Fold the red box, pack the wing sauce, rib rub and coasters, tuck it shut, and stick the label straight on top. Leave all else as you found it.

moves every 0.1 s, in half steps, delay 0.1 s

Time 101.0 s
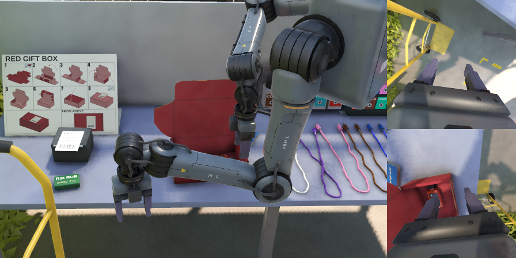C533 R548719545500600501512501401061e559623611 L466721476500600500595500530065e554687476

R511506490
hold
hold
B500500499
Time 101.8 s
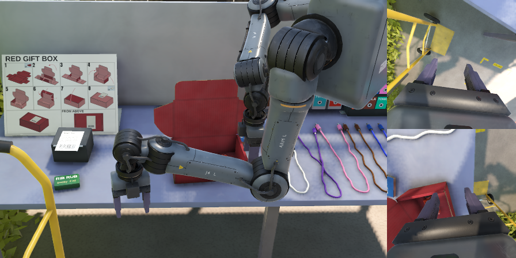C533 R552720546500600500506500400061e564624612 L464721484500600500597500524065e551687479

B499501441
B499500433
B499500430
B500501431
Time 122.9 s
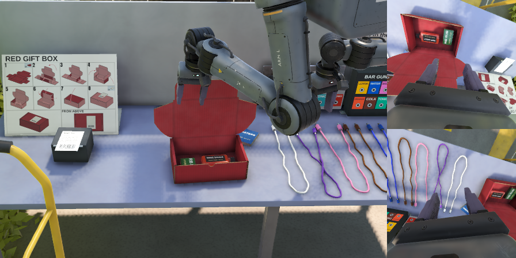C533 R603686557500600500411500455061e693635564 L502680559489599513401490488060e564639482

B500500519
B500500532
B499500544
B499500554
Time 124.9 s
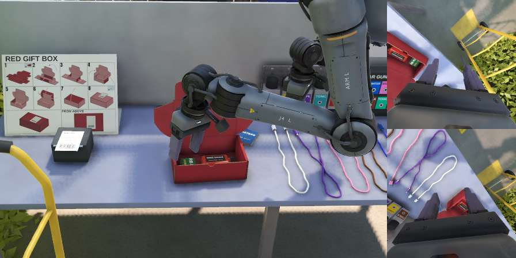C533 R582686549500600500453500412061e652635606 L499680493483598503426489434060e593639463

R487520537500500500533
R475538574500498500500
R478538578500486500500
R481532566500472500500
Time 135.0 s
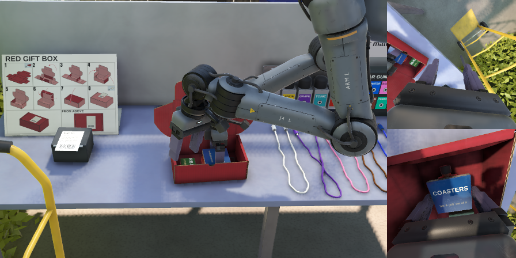C533 R526739567500600500512500401094e606641570 L499680493483598503426489434060e593639463

R500432500
R500426500
R500454500
R500486500
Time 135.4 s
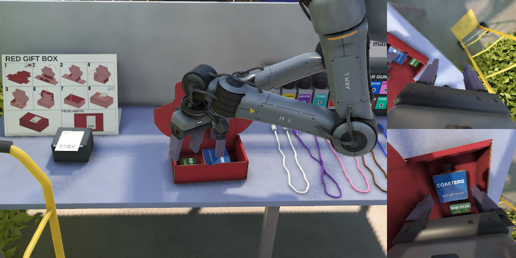C533 R526725567500600500512500401094e612642571 L499680493483598503426489434060e593639463

hold
hold
R507490497504500500460 L503484537498508503460
R515480495506500501460 L505470576497514505460
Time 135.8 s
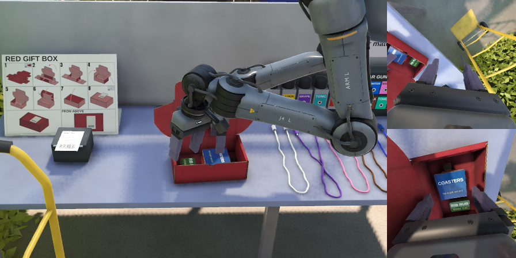C533 R527723567500600501512501401094e613643572 L499679496482598503425488435060e591640461

R523484493506500501460 L507472589499516506460
R528490493509500501500 L508478594499518506460
R529492492509500501460 L510484595497518505462
R527494491506500501460 L507486596497518505500
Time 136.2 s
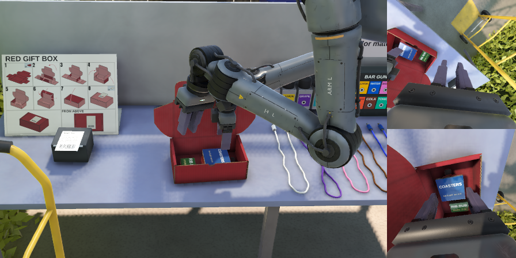C533 R532720565499600507512507401055e618643577 L501674516478597503418483446020e576642455

R527498491507500500460 L507486596499518506500
R530500490507500500460 L508488597499518506500
R529500492506498501460 L508488594499518506500
R529500492506500501462 L507490596499518506500
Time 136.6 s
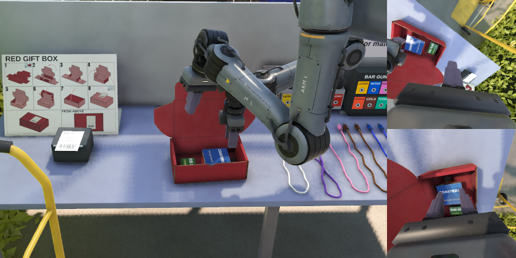C533 R539720563498599512513513402023e622644581 L502671537473596504412477458000e560643460

R530502490507500500500 L508490597499516506500
R528502489509500501500 L508490597497516505500
R529504492509500501500 L508492594497518505500
R528506493507500500500 L507494596499518506500
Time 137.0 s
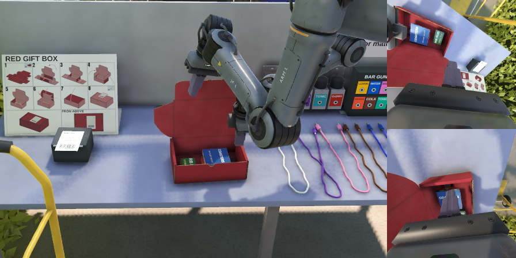C533 R545720561498598519513519403000e624643587 L504669559469595506409472471000e548642474

R527508491506500501500 L507496596499518506500
R525512490506500501500 L508500594499518506500
R522516495507500500500 L511506593499518506500
R516518493507500500500 L508512587500516504500
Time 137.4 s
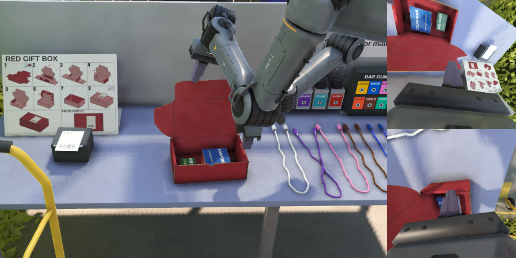C533 R551723559497597524512524404000e623643590 L506669580465593508407467484000e539637489

R509512496 L504508551499510502500
L501502514
L501502498
hold
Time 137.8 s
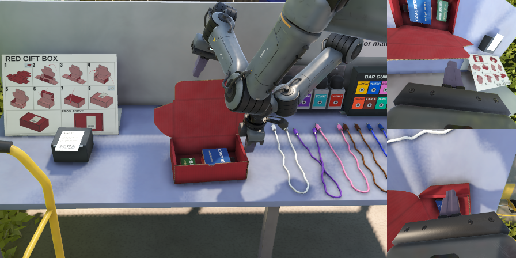C533 R552725558497597526512526404000e623643590 L506670587465593509407466488000e537635494

hold
hold
R498510499
R498520499
R501522498
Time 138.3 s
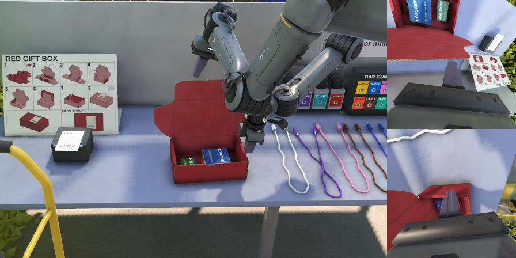C533 R552726559497597526512526404000e623643588 L506670587465593509407466488000e537635494

R502518501 L498502499
R502512501 L499508497
L501514494
L502516485
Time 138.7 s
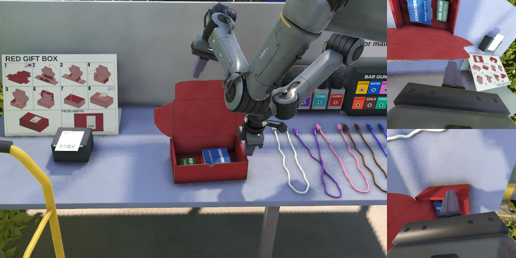C533 R552728558497597525512526404000e623643587 L506671586465593509407466488000e537635493

L503514476
R502510501 L504510470
L506510468
L505514465
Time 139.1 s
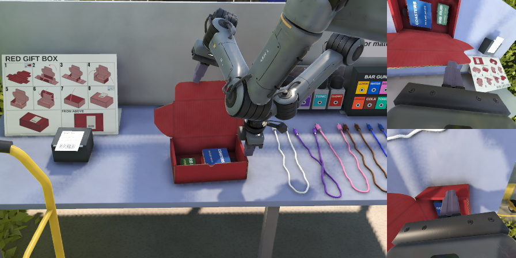C533 R552728558497597526512526404000e623643587 L507673581465593510407466488000e538637487

L507518462
L506530457
L506544452
L507560450
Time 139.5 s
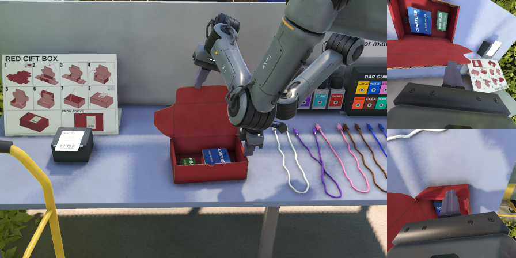C533 R552728558497597526512526404000e623643587 L508675574464593511407466488000e539639479

L507572455
L504566470
L502564482
L501562498
